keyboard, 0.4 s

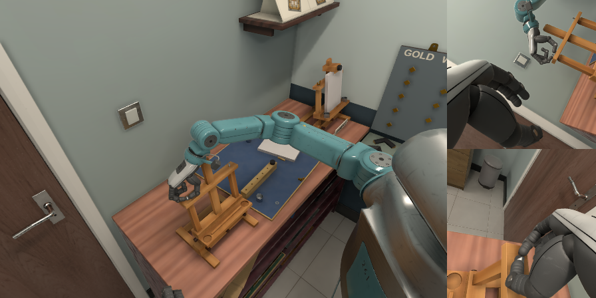R -150 642 533, 12 99 -12, -95 8 -29, 3, tips 18 33 107, 19 58 108, 6 45 64. L -148 617 207, -43 73 53, 9 62 -78, 42, tips 15 -18 124, 24 -76 126, 6 -76 126. Base. Camera 1696, -4 64 77, 100 6 0

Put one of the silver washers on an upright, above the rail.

R> d1 z8 thumb 1 -8 1 index -1 10 0 middle 0 -1 4
